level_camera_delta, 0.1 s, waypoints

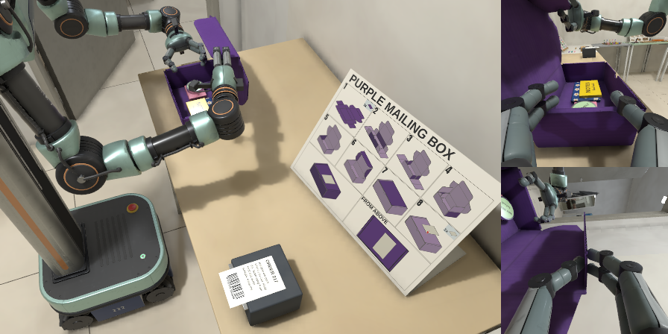R -78 596 883, -10 0 100, 1 -100 0, 0, tips 0 -7 146, 12 11 147, -12 9 147. L -198 734 1053, 35 10 -93, -93 11 -34, 72, tips 0 46 146, 12 -44 147, -12 -44 146. Base. Camera 1623, -1 76 65, 100 1 0

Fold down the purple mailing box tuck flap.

R502494501494500518502t500499500i500501500m500501500 L499511498500499500499t500501499i500500500m500502500 B499500500
